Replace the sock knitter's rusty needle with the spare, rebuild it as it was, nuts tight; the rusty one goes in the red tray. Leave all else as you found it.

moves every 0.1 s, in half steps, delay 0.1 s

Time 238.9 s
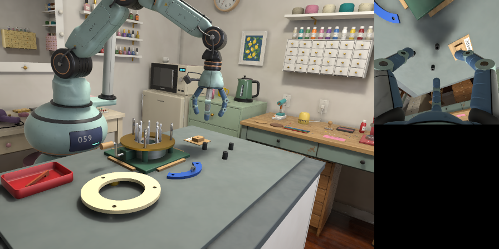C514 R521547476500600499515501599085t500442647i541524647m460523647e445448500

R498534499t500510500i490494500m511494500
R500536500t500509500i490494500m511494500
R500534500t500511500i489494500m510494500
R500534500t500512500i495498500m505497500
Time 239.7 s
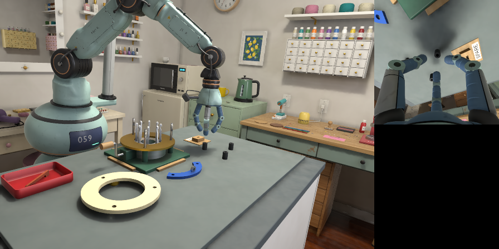C514 R521562476500600500515500599038t500471647i523513647m478513647e450454498

R498530499t500506498i494497498m506497498
R500520500t500512496i490494495m510494495
R500508500t500496503i511506505m489506505
Rt500495503
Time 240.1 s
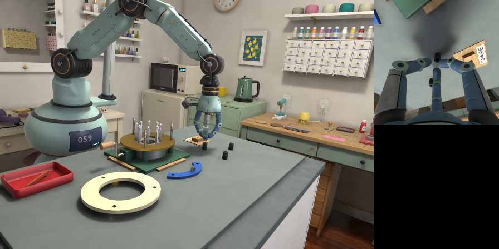C514 R521567476500600500515500599012t500481643i510506641m490506642e452456498

hold
hold
hold
R499508502m499501500
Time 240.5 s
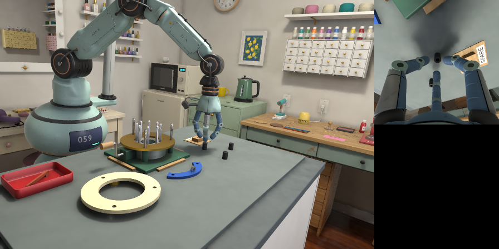C514 R521567476500600500515501599033t500475646i521512646m479512646e452456498

R500516504
R501522503
R500526500
R500526500
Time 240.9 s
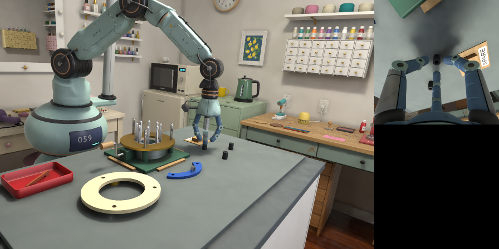C514 R521570477500600500515501599034t500475647i521512646m478513646e453458497

R500524500
R500518500
R500512500
R500506500
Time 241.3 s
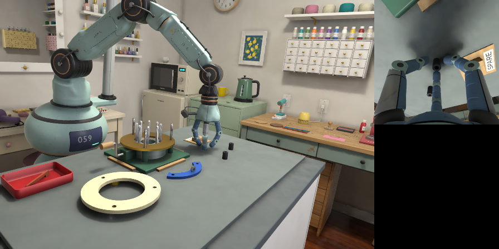C514 R521575477500600500515500599034t500475647i521512646m478513646e455460497

hold
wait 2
Rt500512500i490495500m510494500
hold
hold
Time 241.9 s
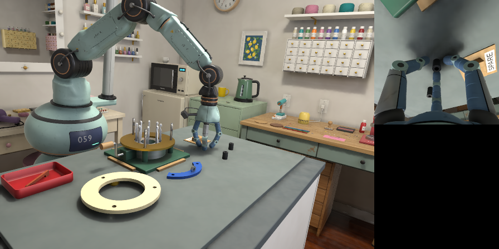C514 R521576477500600500515501599030t500478647i520511647m480512647e455461497

hold
Rt500502500i497498500m503498500
Rt500503499i495496499m505497499
Rt500504499i494495498m507496498
Rt500504498i493495497m508496497
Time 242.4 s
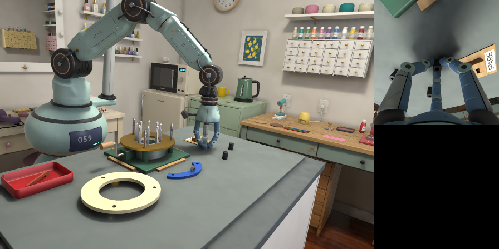C514 R521575477500600500515500599013t500486647i513507648m487507648e455461497

Rt500505498i492495496m509496496
Rt500506497i491495495m509496495
hold
hold
R500496500
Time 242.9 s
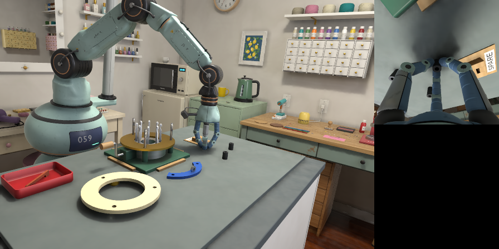C514 R521575477500600500515500599012t500486647i513507647m488507647e455461497

R498486499
R495458497
R488432497
R472416494
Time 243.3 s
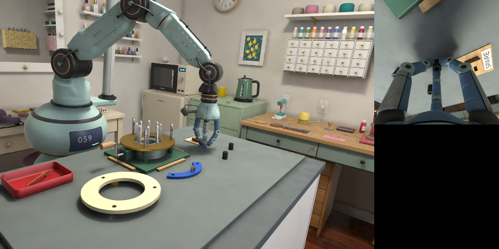C514 R520571476500600500515501599012t500486647i513507647m488507647e453458497

R456414491
R438420487
R425432485502500501500
R416444481
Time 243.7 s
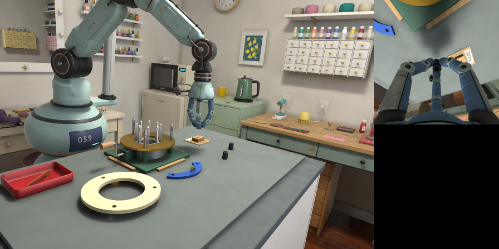C514 R512554474500600499515501599012t500486647i513507647m488507647e442445499

R412454481
R406464479
R404474478
R400482478
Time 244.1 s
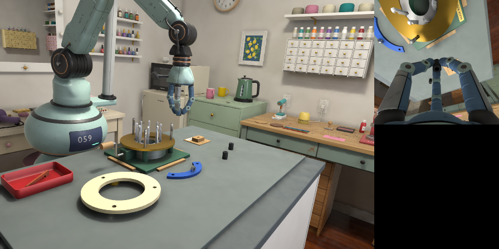C514 R492543470501600500516500599012t500486647i513507647m488507647e426434500

R402490479
R403496477
R406504479
R422516482
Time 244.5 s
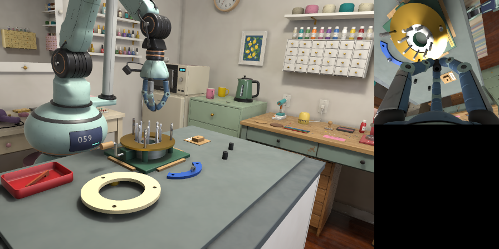C514 R471541466501600500515499599012t500486647i513507647m488507647e412427503

R444522488
R470516493
R490506498
hold
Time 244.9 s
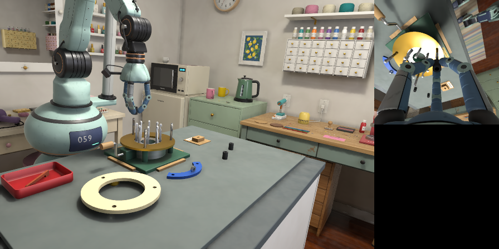C514 R458544463501600501516499599012t500486647i513507647m488507647e407425504

hold
hold
R500506500
R500512500
R500512500
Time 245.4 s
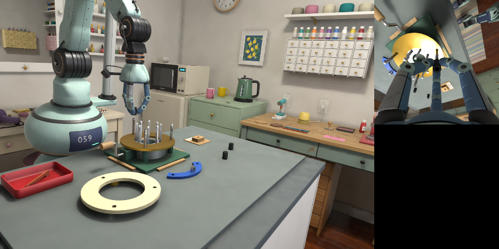C514 R458545463500600500515500599012t500486647i513507647m488507647e407425503

R500510500
R500510500
R500512500
R500508500
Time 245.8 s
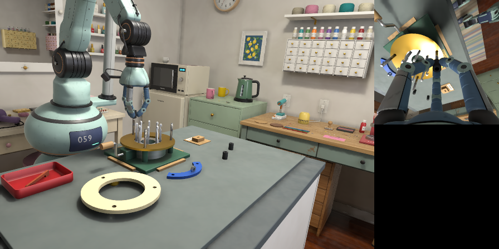C514 R458547463500600500515500599012t500486647i513507647m488507647e408426502

hold
R500500500
hold
R500502500
R500514500
R500526500
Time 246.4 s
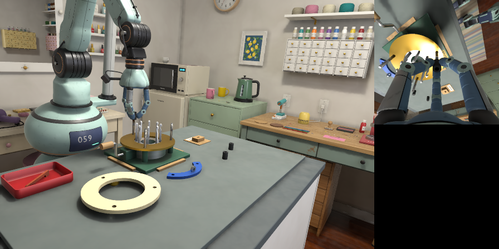C514 R458549463500600500515500599012t500486647i513507647m488507647e409426502

R500530500
R500528500
R500518500
R500506500
